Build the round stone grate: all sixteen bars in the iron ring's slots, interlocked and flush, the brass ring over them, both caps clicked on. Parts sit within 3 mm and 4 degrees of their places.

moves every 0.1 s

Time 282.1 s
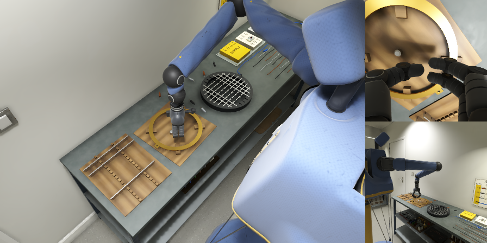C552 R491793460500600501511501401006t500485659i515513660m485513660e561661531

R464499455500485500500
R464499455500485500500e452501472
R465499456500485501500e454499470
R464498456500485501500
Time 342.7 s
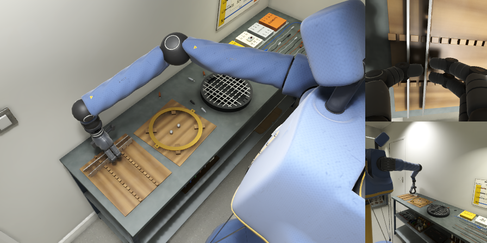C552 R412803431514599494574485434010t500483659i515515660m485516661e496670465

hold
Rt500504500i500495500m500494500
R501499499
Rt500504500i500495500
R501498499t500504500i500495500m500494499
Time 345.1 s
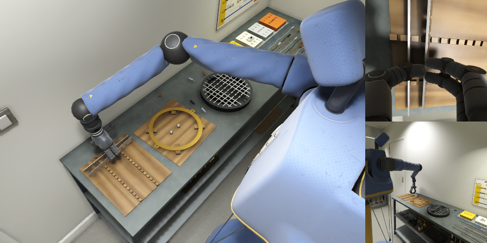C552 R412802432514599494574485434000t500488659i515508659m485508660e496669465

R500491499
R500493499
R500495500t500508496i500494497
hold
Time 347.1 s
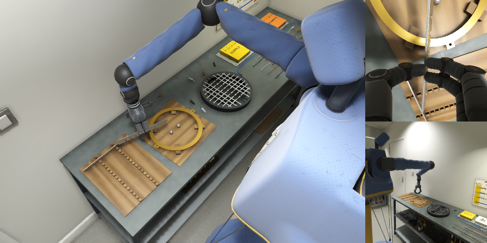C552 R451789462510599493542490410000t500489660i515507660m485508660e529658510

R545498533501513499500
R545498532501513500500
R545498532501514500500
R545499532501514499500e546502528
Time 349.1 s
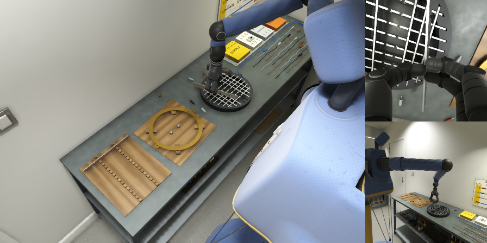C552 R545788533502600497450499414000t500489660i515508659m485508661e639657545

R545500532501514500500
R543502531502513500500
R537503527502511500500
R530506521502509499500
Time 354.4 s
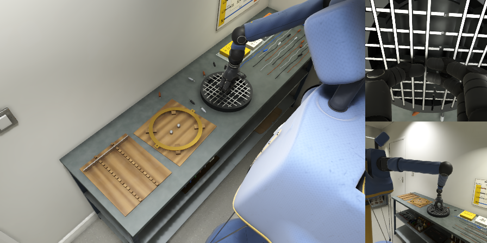C552 R565803548495600506432501427003t500485659i515511659m485511661e665665539

Ri500506501m500506499
R500497498i500505502m500505499
R498490498i500504502m500501499
R494482495500499500500m500499500e499493501
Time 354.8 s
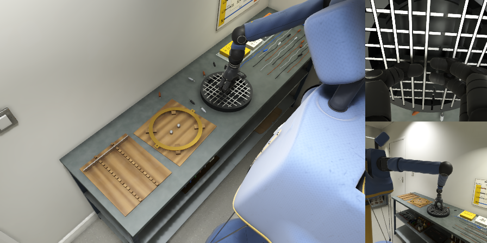C552 R565802548495600506432501427011t500483659i515517660m485517660e665664539

R482477486500495500500t500501500i500499500m500498500e487489505
R469477477500491499500i500497500
R458483470500488499500m500499500
R454491467500487499500
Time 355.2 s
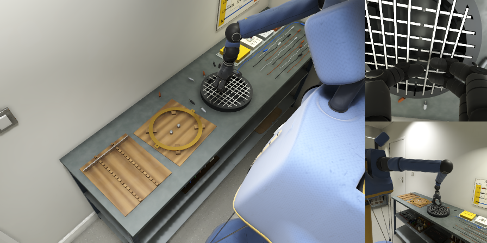C552 R553794540494600505441501419008t500484659i515515660m485515660e655660542

R453496466500486499500e447498510
R454498466500486499500e447499508
R453498466500487499500e445500506
R454498466500487499500e446500503
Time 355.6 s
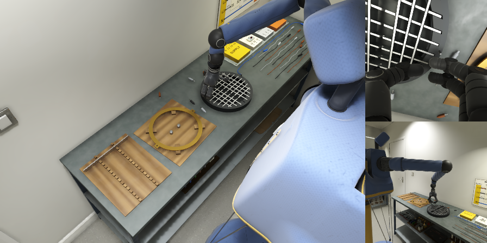C552 R534794527495600504458502409008t500484659i515514660m485515660e632660545

R452498466500486500500e445499501
R453500466500486500500e446501499
R453500466500487500500e446502496
R454498466500487500500e447503494
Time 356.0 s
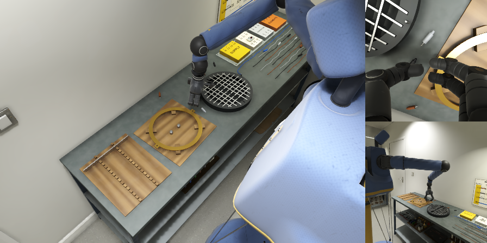C552 R514794512496600503476502403008t500484659i515514660m485515660e608660545

R453495467500487500500e446500492
R455500466500486499500e446504489
R453497467500486500500e447501487
R452497466500487500500e446500484
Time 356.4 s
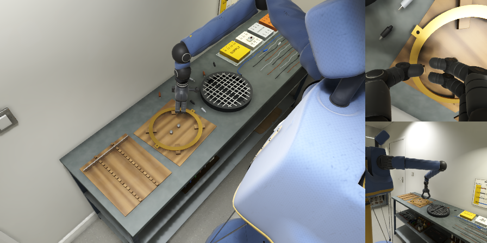C552 R494793499496600502496502400008t500484659i515514660m485515660e584659540

R454501465500487500500e447504482
R452497466500487500500e448501480
R454500466500486500500e450504478
R452497467500486500500e451502476
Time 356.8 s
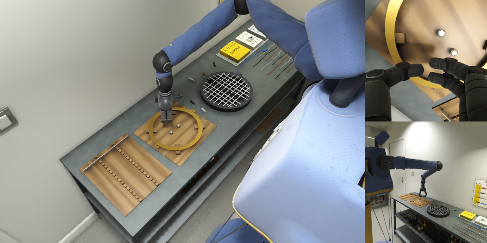C552 R474794485497600501515502401008t500484659i515514660m485515660e562660532

R453498467500487500500e451502473
R454501466500487499500e452505471
R452496467501487500500e453500469
R454500465501486500500e454504467
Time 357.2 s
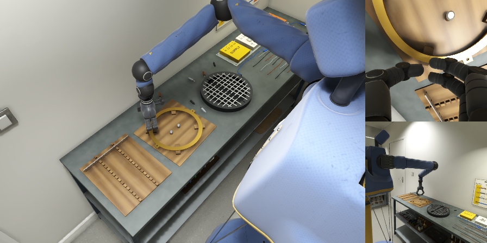C552 R455794471498600501534501406008t500484659i515514660m485515660e541660519

R453496466500486500500e456501466
R453497467500487500500e457501463
R453498467500487500500
R453500466500487500500
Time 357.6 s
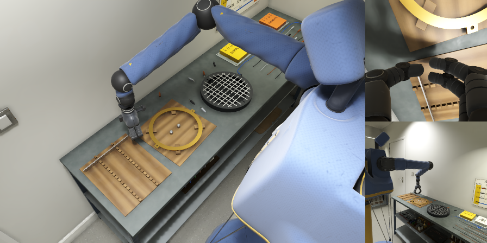C552 R437793459498600500550501413008t500484659i515514660m485515660e523660504

R453499466500487500500
R453501466501487500500
R455504467501487500500e463506449
R459507470501488501500e468509451
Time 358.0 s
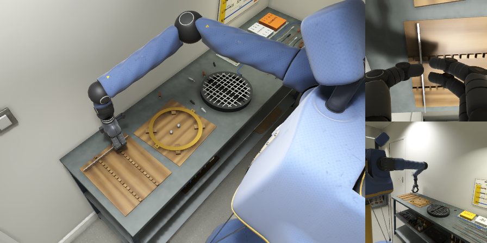C552 R415794444500600500567500426008t500484659i515514660m485515660e506662484

R469509478500491501500e477511462
R480509486500494501500
R492509494
hold
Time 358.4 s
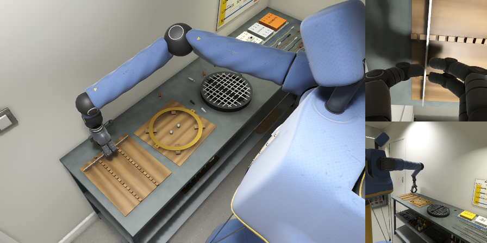C552 R406798437500600500574500433008t500484659i515514660m485515660e499665472

hold
hold
hold
hold
R501499499
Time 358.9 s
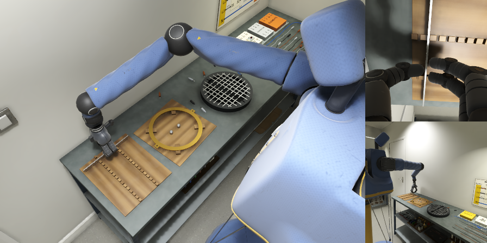C552 R406798437499600500574500433008t500484659i515514660m485515660e499665472

R502499499
hold
hold
hold
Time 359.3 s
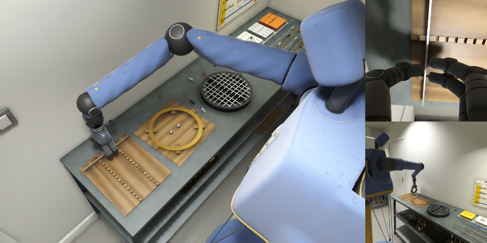C552 R406798437499600500574501433008t500484659i515514660m485515660e499665473

R500504499
R500509499
R501511499
R501509499
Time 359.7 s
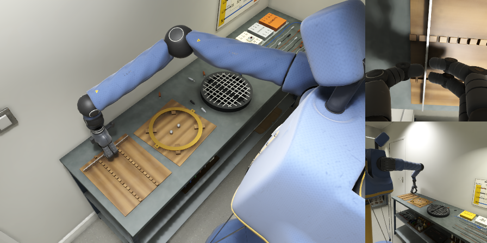C552 R406802437500600500574500433008t500484659i515514660m485515660e499667472

R501507499
R500505499
R500503500
hold
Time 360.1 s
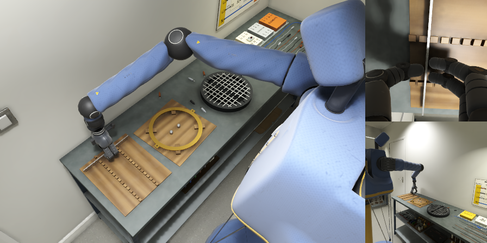C552 R406805437499600500574500433008t500484659i515514660m485515660e499669471

R501499499
hold
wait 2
R500498498500501500500
hold
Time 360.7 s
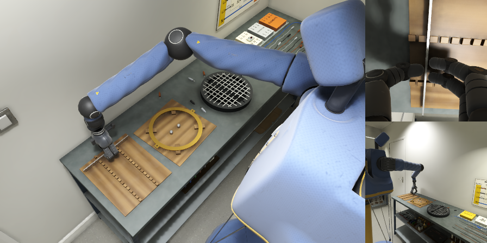C552 R406804437499600500573500432008t500484659i515514660m485515660e499669471

hold
R500499499
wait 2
Rt500504500i500495500m500496500
Rm500495500
Rt500504500i500494500m500495500
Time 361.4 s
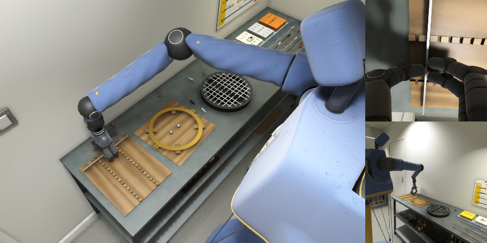C552 R406804437499600500573500432002t500487659i515511661m485512660e499669471

Rt500504500i500495499m500495500
Rt500499500i500499499m500499500
Rt500502498i500498498m500499499
Ri500498498
Rt500503498i500497499m500498499
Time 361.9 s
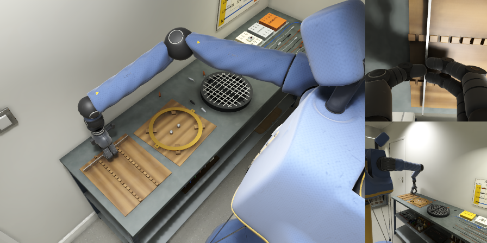C552 R406804437499600500573500432000t500489658i515509660m485509660e499669471

hold
Rt500503499i500496499
Rt500504498m500497499
Ri500496498
Rt500505497i500495498m500497498
R501497499m500496498
R501494499t500506496i500494497
R500488499
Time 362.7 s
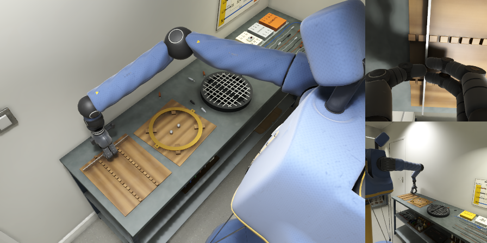C552 R406803437499600500573500432000t500489659i515508660m485508660e499669472

R500482499t500507495i500493496m500495497
R500478499
R503477501
R511477506500503500500
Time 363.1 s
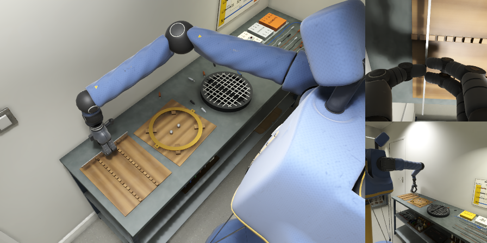C552 R407795437499600500573501432000t500489659i515508660m485508660e500664474

R521478514500506500500
R534483522500510499500
R544489528500512499500
R549494532500513499500e534495545
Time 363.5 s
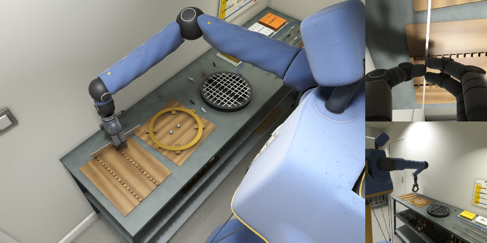C552 R421789448499600501562501422000t500489659i515508660m485508660e510659489

R549496532500514499500e536497544
R548498531499514499500e537499541
R548499531499514499500
R548498531500514499500
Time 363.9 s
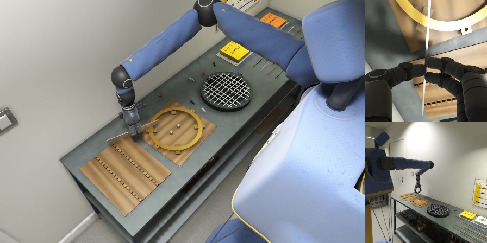C552 R438788460499600500548501412000t500489659i515508660m485508660e526657507

R549500531500514499500
R548498532500514499500
R548499532500514499500e544500530
R548499531500514499500e543499528
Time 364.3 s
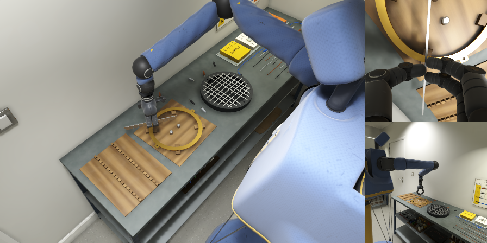C552 R461789475499600501526501403000t500489659i515508660m485508660e545658522

R548498530500514498500
R547496531500513499500
R549501531500513499500
R548498532500514499500e551500522
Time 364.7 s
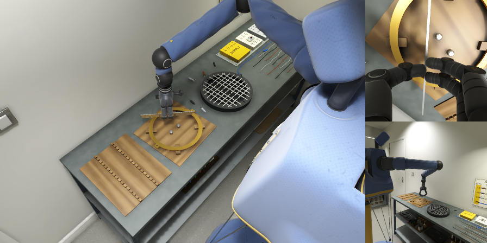C552 R481789489500600500507500400000t500489659i515508660m485508660e566658533

R548498531500514499500e550499519
R547497530500514499500e551500517
R547496531500514499500e554501516
R548500531500514499500e553502513
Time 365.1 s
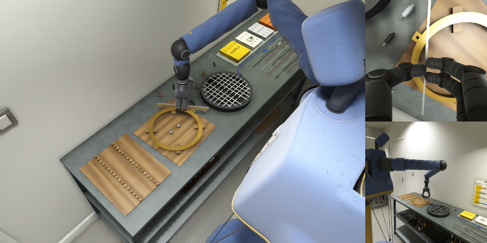C552 R501789503501600500486500401000t500489659i515508660m485508660e588658541

R547498531500514499500e556500512
R548499531500513499500e555500509
R548498531500513499500
R547497531500514499500
